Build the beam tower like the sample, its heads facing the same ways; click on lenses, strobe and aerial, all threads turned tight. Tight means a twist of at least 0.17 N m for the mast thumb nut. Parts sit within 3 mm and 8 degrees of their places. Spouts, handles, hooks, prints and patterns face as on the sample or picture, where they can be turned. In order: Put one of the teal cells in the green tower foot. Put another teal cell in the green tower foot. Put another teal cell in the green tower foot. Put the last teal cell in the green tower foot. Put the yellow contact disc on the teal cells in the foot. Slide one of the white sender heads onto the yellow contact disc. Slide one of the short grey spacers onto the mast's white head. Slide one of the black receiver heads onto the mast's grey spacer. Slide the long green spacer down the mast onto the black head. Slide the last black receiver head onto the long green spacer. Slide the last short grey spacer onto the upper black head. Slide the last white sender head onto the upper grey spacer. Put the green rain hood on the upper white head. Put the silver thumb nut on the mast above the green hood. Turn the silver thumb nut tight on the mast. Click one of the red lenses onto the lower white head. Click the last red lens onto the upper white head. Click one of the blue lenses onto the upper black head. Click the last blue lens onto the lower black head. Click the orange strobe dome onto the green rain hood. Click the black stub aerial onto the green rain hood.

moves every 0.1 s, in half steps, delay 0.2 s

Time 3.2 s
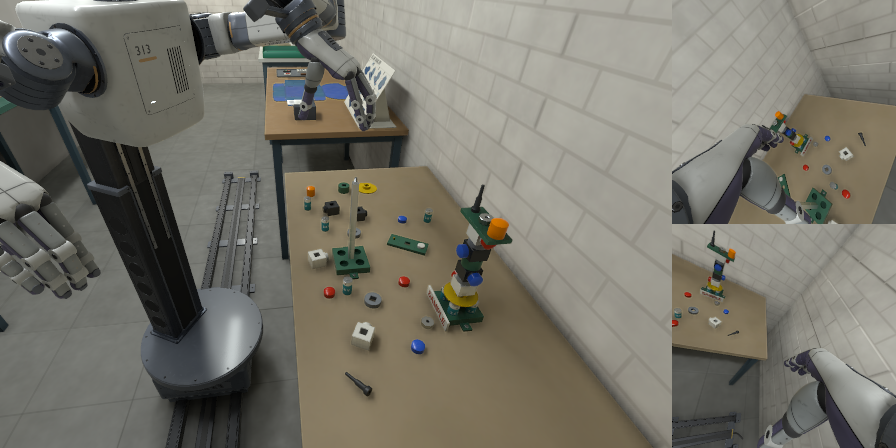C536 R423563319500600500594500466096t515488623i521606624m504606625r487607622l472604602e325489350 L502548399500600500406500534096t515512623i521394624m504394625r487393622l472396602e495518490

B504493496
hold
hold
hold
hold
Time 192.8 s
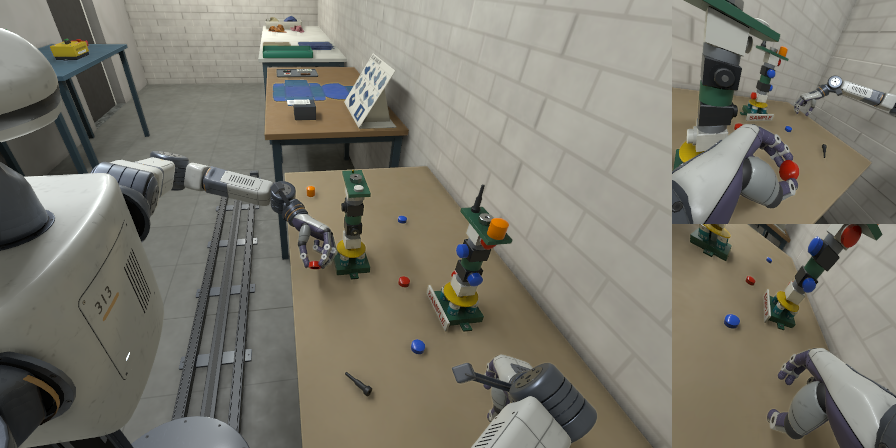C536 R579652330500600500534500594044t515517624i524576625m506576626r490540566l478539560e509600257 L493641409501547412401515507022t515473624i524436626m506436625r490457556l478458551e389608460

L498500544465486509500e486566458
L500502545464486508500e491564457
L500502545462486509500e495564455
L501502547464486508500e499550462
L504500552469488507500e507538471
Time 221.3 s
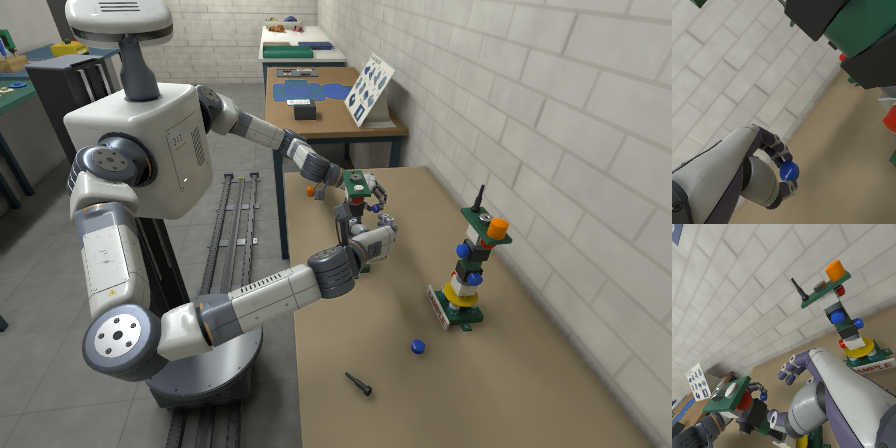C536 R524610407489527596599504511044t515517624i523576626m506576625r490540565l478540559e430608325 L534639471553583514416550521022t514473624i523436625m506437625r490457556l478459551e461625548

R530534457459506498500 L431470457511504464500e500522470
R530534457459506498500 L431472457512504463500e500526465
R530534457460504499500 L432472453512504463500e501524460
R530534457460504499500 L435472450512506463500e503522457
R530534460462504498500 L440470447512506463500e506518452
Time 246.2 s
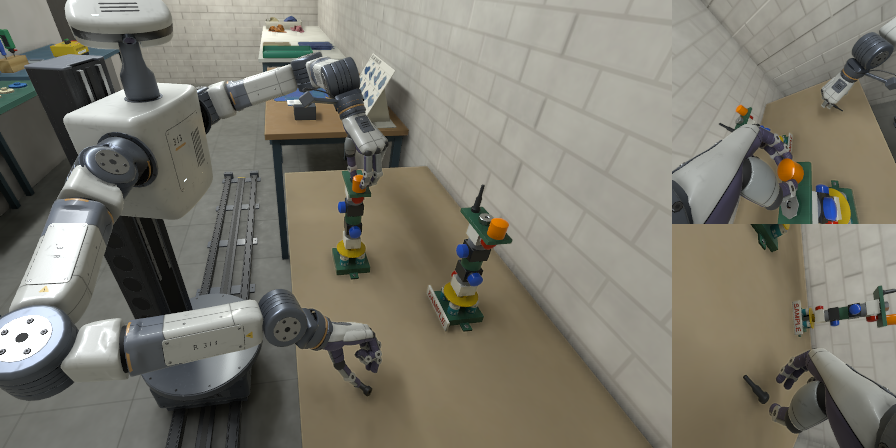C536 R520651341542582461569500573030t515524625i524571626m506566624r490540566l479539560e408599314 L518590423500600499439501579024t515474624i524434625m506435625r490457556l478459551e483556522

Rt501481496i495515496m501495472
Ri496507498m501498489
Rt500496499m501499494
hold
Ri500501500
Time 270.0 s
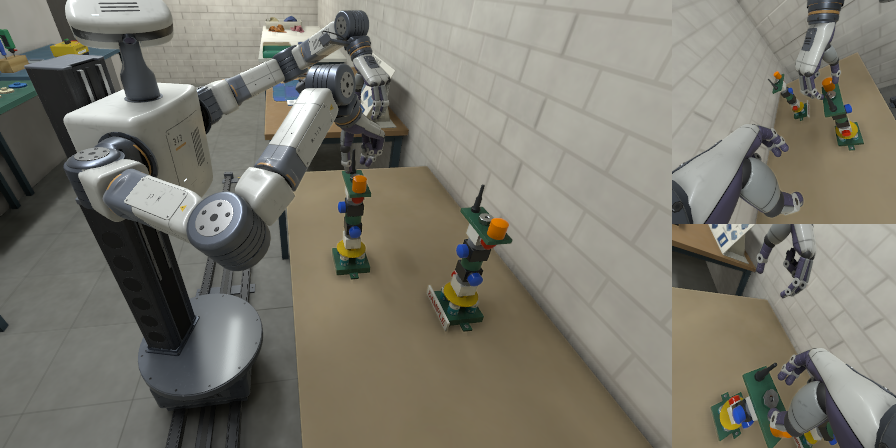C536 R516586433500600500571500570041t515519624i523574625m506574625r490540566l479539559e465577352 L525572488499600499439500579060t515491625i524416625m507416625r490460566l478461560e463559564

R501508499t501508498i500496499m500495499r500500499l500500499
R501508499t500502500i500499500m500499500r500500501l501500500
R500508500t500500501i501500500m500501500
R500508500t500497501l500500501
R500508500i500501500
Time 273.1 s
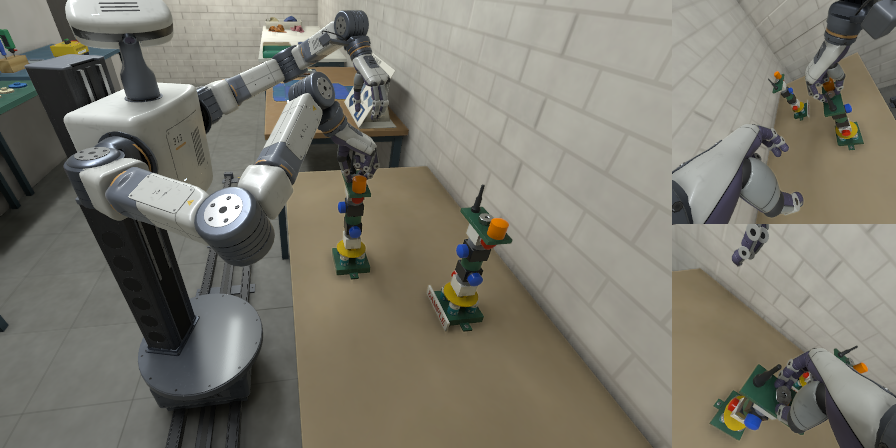C536 R516594434501600500599499516018t507529623i524559624m507565625r491540560l479540555e466577355 L524572488499600499439500579060t515491625i524416625m507416625r490460566l478461560e463559564

hold
Rt516524492l500501498
hold
Rt511515497i499496499m498490497
Rt501503500i500499500m500498500l500499501
R504504493t499498500i500502500m500502500
Rt499496500i500504500m500504500
R501498493t501493500i500510500m500508500r500500502l501500502
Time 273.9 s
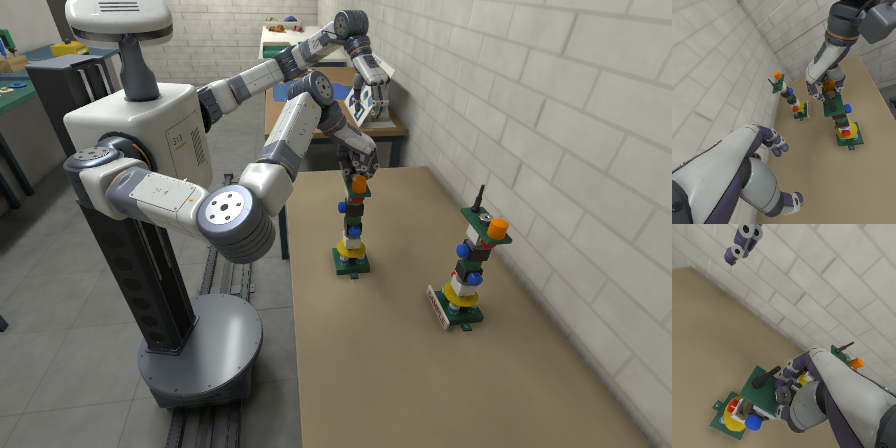C536 R516594434501600500599499513019t508528624i524559625m508565625r490541557l478541552e467576356 L524572488499600499439500579060t515491625i524416625m507416625r490460566l478461560e463559564

R501480496t504492500i500512500m499509500r500498503l500500503e500480503
R500454497t506491500i500514500m499509500r500499505
R496428496t505486501i500517501m499512500l500500503
R482420484t503489501i500512501l500500503
R457434458r500500502l501500502
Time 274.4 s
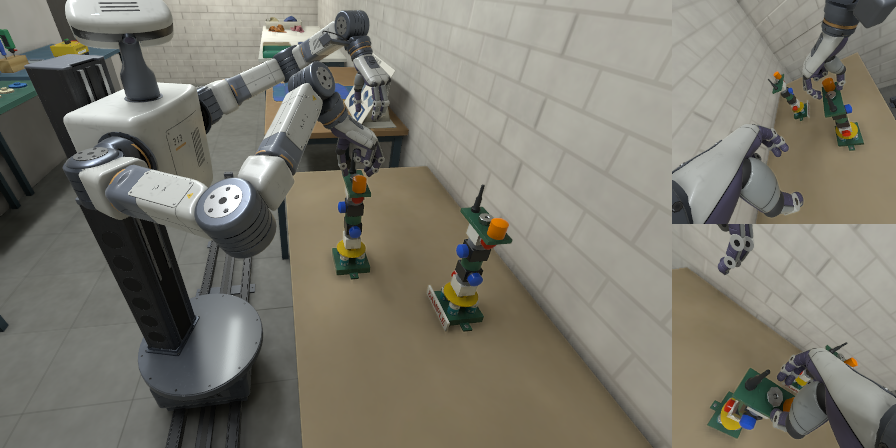C536 R516588433500600500599500512043t513518624i524575625m507576625r490540561l478540555e467573356 L525572487499600499439500579060t515491625i524416625m507416625r490460566l478461560e463559564

R436456437t501498500r500500502l500500502e461474441
R428474430r500500502e445468424
R433482437r500500502l500500501
R448490453r500500502
R467496471l501499501
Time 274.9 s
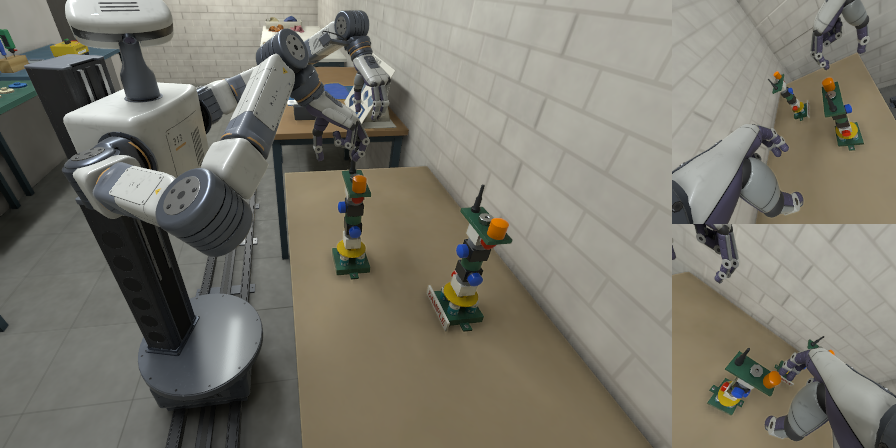C536 R503575420501600500599499512060t515509625i524584626m507584625r490540564l478540558e460564347 L525572487499600499439500579060t515491625i524416625m507416625r490460566l478461560e463559564

hold
R497500497
R500500500
hold
hold
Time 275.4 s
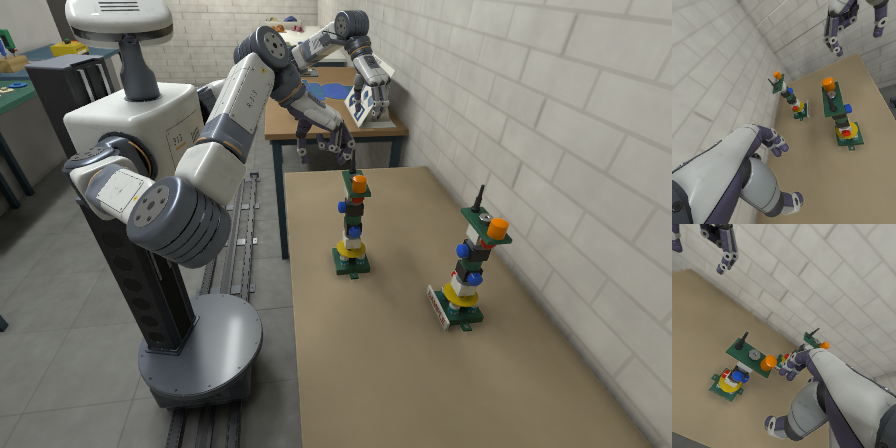C536 R497573415500600500599500512060t515509625i524584626m507584625r490540566l478539559e454564340 L525572488499600499439500579060t515491625i524416625m507416625r490460566l478461560e463559564

hold
hold
hold
hold
hold
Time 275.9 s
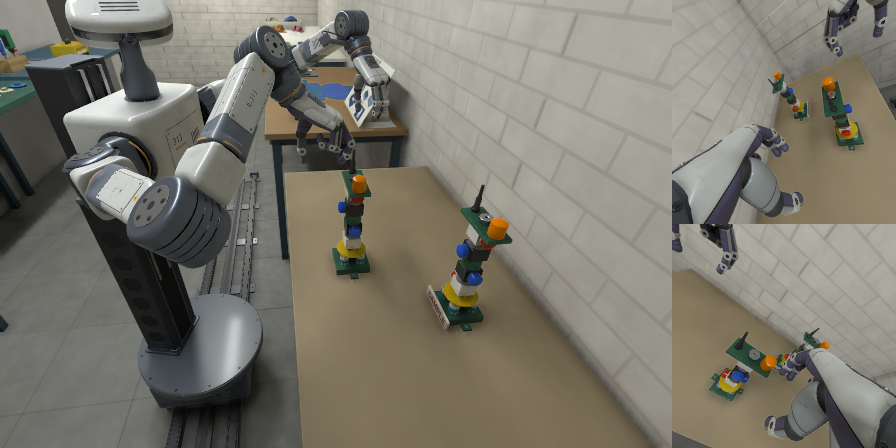C536 R497573415500600500599500512060t515509625i524584626m507584625r490540566l478539559e454564340 L525572488499600499439500579060t515491625i524416625m507416625r490460566l478461560e463559564

done
